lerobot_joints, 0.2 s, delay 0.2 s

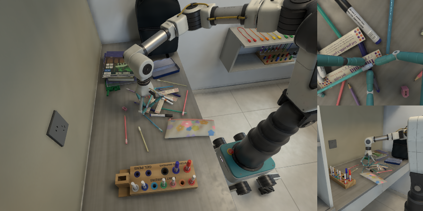R joints 73 51 -81 81 -101 78 -151, 585 -274 -7, 2 3 -100, 100 0 2, 23, tips 0 -18 167, 15 9 167, -16 9 168. Torso joints 309. Base. Camera 622 250 697, -12 -60 -79, -97 23 -3
{"j1.pos": 72.5, "j2.pos": 51.2, "j3.pos": -81.2, "j4.pos": 80.7, "j5.pos": -101.1, "j6.pos": 78.2, "j7.pos": -150.6, "grip.pos": 13, "thumb_x.pos": 0.0, "thumb_y.pos": -18.0, "thumb_z.pos": 167.1, "index_x.pos": 15.1, "index_y.pos": 8.5, "index_z.pos": 167.4, "middle_x.pos": -15.6, "middle_y.pos": 8.7, "middle_z.pos": 167.7, "t1.pos": 308.8, "forward.pos": 0.0, "left.pos": 0.0, "turn_left.pos": 0.0}

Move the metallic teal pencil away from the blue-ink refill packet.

{"j1.pos": 72.4, "j2.pos": 51.3, "j3.pos": -81.2, "j4.pos": 80.7, "j5.pos": -101.1, "j6.pos": 78.1, "j7.pos": -150.7, "grip.pos": 7, "thumb_x.pos": 0.0, "thumb_y.pos": -13.0, "thumb_z.pos": 167.1, "index_x.pos": 10.0, "index_y.pos": 6.0, "index_z.pos": 167.4, "middle_x.pos": -9.5, "middle_y.pos": 5.6, "middle_z.pos": 167.7, "t1.pos": 308.8, "forward.pos": -0.1, "left.pos": 0.0, "turn_left.pos": 0.0}
